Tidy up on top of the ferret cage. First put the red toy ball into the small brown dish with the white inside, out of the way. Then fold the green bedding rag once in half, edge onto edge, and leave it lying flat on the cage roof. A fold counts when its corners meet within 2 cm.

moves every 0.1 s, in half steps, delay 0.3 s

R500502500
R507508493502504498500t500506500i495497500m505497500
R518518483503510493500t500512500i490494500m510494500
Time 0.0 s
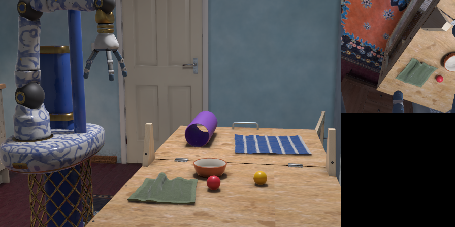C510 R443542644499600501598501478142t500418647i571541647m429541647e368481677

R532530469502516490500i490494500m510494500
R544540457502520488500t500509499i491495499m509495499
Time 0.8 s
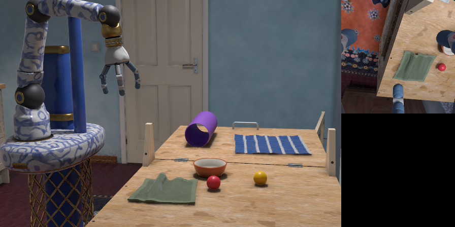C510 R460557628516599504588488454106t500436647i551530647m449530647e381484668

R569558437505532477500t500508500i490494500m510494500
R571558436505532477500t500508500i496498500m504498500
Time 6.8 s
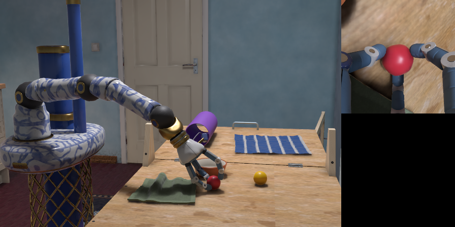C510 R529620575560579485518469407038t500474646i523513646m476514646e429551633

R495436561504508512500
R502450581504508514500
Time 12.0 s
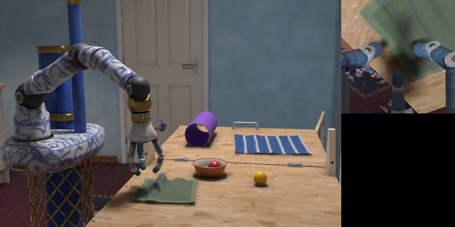C510 R476611577504600499528498404046t500469646i527516647m473515647e421526638

R496504499500500502500
R500502500
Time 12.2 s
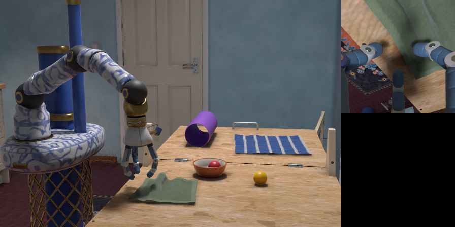C510 R472613574501600500529500404046t500469646i527516647m473515647e421528635

hold
R500504500t500501500i499499500m501500500
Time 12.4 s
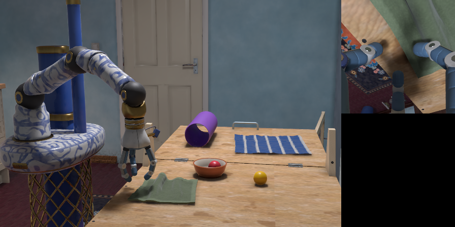C510 R471613574500600500529500404046t500469646i527516647m473515647e421528634

R502516502t500503499i495496498m505497498
R503530504t500501500i499499500m501499500
R505540503t500504499i494496498m506496498
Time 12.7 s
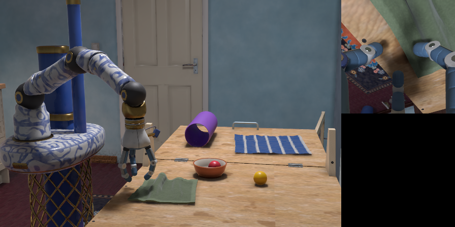C510 R471614574500600500529500404046t500469646i527516647m473515647e421528634

R503540504t500500501i502501501m498501501
R502532502
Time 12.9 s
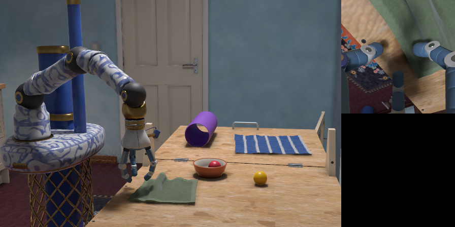C510 R471616574500600500529500404042t500470646i525514646m475514646e421530634

R498524502
R488514502
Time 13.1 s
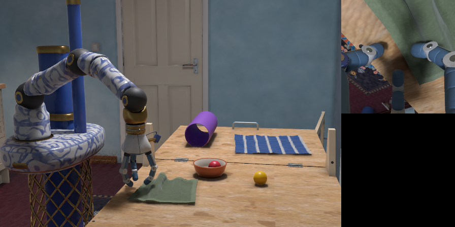C510 R472620574500600500529500404039t500471646i523513646m477513645e422532634

R475510506i503502501
R461510508t500499500
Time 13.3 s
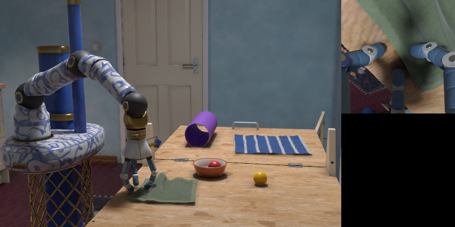C510 R472623574500600500529500404041t500471647i524513646m475514646e422532634

R453510511e490466516
R451510512i499500501
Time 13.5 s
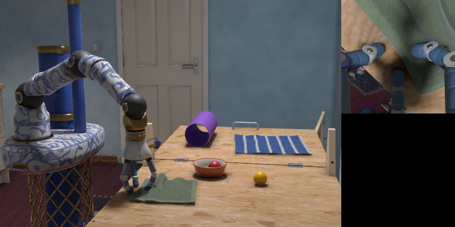C510 R471623575501600500529499404043t500471647i526515646m474515647e421530634

R453512511500500500500i498499501
R455516509498500488500
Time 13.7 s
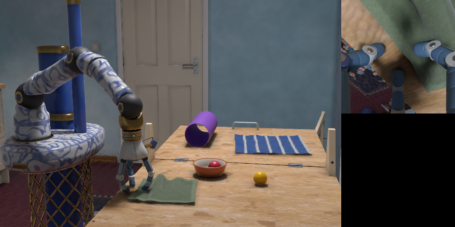C510 R466623576501600499529499404045t500471646i528516646m474515647e420526636

R457520511496500474500t500502500i496498500m504498499
R461522510495500468500t500506499i491495498m507495498
